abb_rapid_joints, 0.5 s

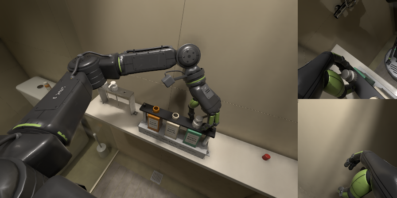R joints 147 17 -66 42 81 -107 19, 436 -167 690, 26 5 -96, 95 16 26, 52, tips 15 13 124, 24 81 126, 6 80 125, -10 40 66, -21 39 59. L joints 89 27 -82 92 116 -73 -49, 420 -4 165, 0 0 -100, 37 93 0, 29, tips 16 -25 124, 24 -70 125, 6 -69 125, -10 -43 56, -22 -42 51. Torso joints 439. Base. Head 25 44. Camera 98 34 537, 66 30 -69, 42 -91 0
T_ROB_R: MoveAbsJ [147.3,17.2,-66.2,41.6,81.3,-107.3,19.1], vmax, fine, tool0;
T_ROB_R: g_MoveTo 52.3;
T_ROB_R: Set_thumb [14.7,13.2,124.2];
T_ROB_R: Set_index [23.9,80.8,125.8];
T_ROB_R: Set_middle [6.4,80.3,125.4];
T_ROB_R: Set_ring [-10.0,40.4,66.2];
T_ROB_R: Set_little [-21.2,39.3,59.4];
T_ROB_L: MoveAbsJ [89.2,26.6,-81.5,92.3,116.5,-72.6,-48.6], vmax, fine, tool0;
T_ROB_L: g_MoveTo 29.3;
T_ROB_L: Set_thumb [15.6,-24.9,124.1];
T_ROB_L: Set_index [24.5,-69.7,125.4];
T_ROB_L: Set_middle [6.3,-68.6,124.9];
T_ROB_L: Set_ring [-9.8,-42.6,56.0];
T_ROB_L: Set_little [-22.1,-41.9,50.9];
Set_torso [439.1];
Set_base [0.0,0.0,0.0];
Set_head [24.7,43.6];

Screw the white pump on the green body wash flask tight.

T_ROB_R: MoveAbsJ [147.3,17.2,-66.1,41.7,81.4,-107.4,19.2], vmax, fine, tool0;
T_ROB_R: g_MoveTo 52.4;
T_ROB_R: Set_thumb [14.8,13.3,124.2];
T_ROB_R: Set_middle [6.4,80.7,125.3];
T_ROB_R: Set_little [-21.7,39.4,59.0];
T_ROB_L: MoveAbsJ [93.4,28.4,-79.9,95.4,115.8,-71.0,-37.0], vmax, fine, tool0;
T_ROB_L: g_MoveTo 40.6;
T_ROB_L: Set_thumb [14.7,-19.1,124.2];
T_ROB_L: Set_index [23.8,-74.1,125.5];
T_ROB_L: Set_middle [6.3,-74.5,125.1];
T_ROB_L: Set_ring [-9.7,-40.3,61.7];
T_ROB_L: Set_little [-21.6,-39.8,58.2];
Set_base [0.1,-0.1,0.0];
Set_head [24.6,43.7];
